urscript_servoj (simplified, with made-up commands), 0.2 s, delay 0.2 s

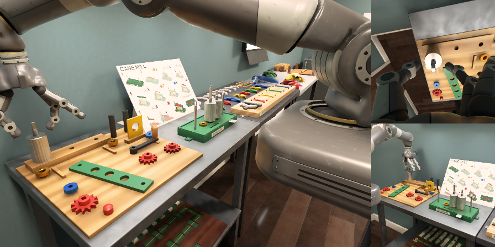R joints -31 66 -14 39 -15 92 94, 735 342 142, -1 0 -100, -14 -99 1, 60, tips 0 -43 175, 30 124 158, 0 40 178, -30 124 157. Torso joints 761. Base. Camera 26 496 384, 61 -70 -37, -75 -66 0
servoj([-0.5471, 1.1458, -0.2358, 0.6726, -0.2599, 1.6095, 1.6320])
rq_move(154)
set_thumb([0.000, -0.043, 0.175])
set_index([0.030, 0.124, 0.158])
set_middle([0.000, 0.040, 0.178])
set_ring([-0.030, 0.124, 0.157])
set_torso([0.761])
set_base([0.000, 0.000, 0.0000])

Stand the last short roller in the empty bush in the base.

servoj([-0.5460, 1.1391, -0.2316, 0.6912, -0.2502, 1.5858, 1.6367])
rq_move(153)
set_index([0.030, 0.126, 0.157])
